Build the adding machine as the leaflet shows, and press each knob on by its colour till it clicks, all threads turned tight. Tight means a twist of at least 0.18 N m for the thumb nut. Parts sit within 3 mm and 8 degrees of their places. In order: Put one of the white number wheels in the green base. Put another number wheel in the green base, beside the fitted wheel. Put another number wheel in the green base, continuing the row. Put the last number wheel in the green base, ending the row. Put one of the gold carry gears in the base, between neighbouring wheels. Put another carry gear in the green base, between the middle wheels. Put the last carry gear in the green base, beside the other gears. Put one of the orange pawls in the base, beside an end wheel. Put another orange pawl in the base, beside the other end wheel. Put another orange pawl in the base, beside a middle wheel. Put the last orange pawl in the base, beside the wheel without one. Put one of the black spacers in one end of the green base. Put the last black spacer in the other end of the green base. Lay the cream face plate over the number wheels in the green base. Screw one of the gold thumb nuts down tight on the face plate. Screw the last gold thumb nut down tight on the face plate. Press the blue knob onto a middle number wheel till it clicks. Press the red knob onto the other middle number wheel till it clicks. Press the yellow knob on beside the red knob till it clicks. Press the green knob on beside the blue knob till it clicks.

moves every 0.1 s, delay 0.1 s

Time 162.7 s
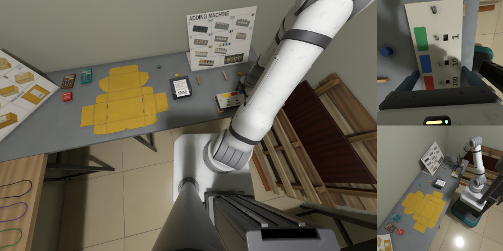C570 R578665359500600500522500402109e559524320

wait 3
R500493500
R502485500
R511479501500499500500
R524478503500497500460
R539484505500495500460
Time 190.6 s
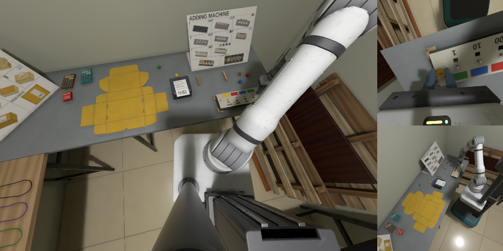C570 R609662366500600500400500508023e574529319

R500499500500511500500
hold
hold
R500499500500500500510
R500499500500500500508
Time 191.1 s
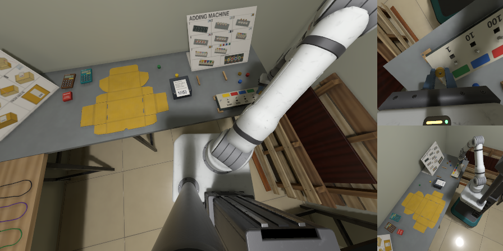C570 R609662366500600500403500525023e574529319

hold
hold
R500500499500498500500
R500500499500492500500
R500500500500483500500
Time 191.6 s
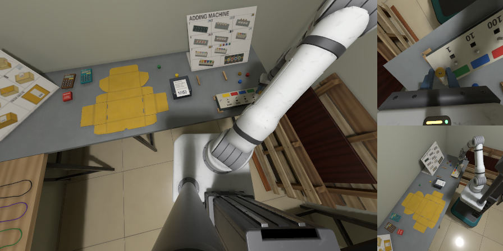C570 R609661366500600501403500523031e574529319

R500500500500467500500
R500500500500453500500
R500500500500447500500
R499500500500445500500
R499500500500445500500
